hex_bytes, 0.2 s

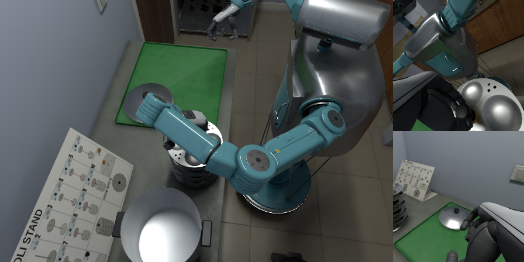R 88 730 851, 1 84 -54, -100 0 -3, 29, tips 17 17 107, 16 77 108, 6 44 74. L -22 741 428, 0 100 1, -88 0 -47, 24, tips 16 -26 124, 21 -65 126, 4 -64 125. Base. Camera 989, -2 86 52, 100 2 0

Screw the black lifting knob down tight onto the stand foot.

800800800800800800B308008008008008008008008008007FC8068017FC80E9E2E87800800800800800800800800800800804800
